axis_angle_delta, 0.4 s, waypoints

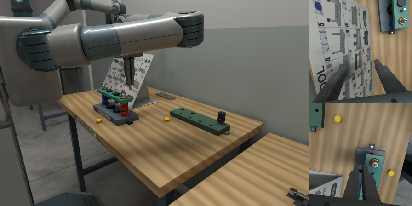R 424 -105 186, 1 0 -100, -100 -5 -1, 9. L 544 212 279, 0 0 -100, -100 -6 0, 70. Base. Camera -16 -908 399, 55 76 -33, 81 -59 0

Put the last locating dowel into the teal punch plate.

right position: -4.3 3.2 -2.2; rotation: 0.30 0.95 -0.03 0.6; gripper: 0.0
left position: 0.0 0.1 0.0
